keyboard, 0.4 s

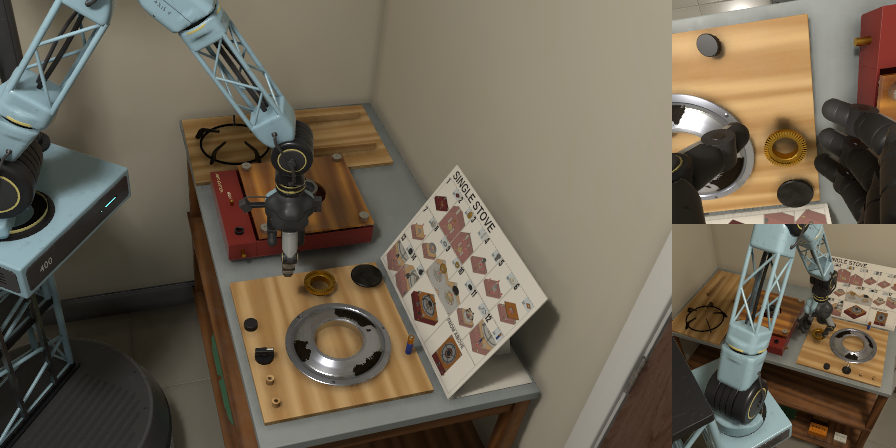R -17 1115 1185, 0 100 1, -10 -1 100, 67, tips 0 -46 175, 30 43 178, 0 44 178, -30 44 178. Base. Camera 1247, 5 65 75, 100 -8 0

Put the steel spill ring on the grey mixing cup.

> d34 f3 s57 q25 z2
